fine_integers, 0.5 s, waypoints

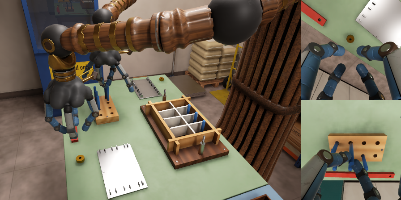R 679 -180 986, 0 0 -100, 71 71 0, 6, tips 0 -12 179, 126 0 172, 0 13 179, -127 0 172. L 842 125 1007, -1 0 -100, -99 13 1, 41, tips 0 30 179, 31 0 179, 0 -30 179, -31 0 179. Base. Camera 829 722 1475, -32 -78 -53, -94 35 5
67893,-17988,98644,11996,28983,-16,584,0,-1242,17853,12605,6,17171,7,1302,17854,-12687,-21,17173,84206,12465,100681,20730,-23549,-125,4136,0,3046,17911,3068,1,17897,4,-3050,17879,-3077,15,17871,0,0,0

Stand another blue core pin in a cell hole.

62980,-9899,102633,11997,29014,-49,0,0,1278,16139,11503,6,17753,7,-2206,15149,-11878,-22,17530,84206,12463,100693,20727,-23541,-102,4127,0,3043,17915,3106,1,17913,5,-3056,17928,-3026,15,17899,2,-3,2
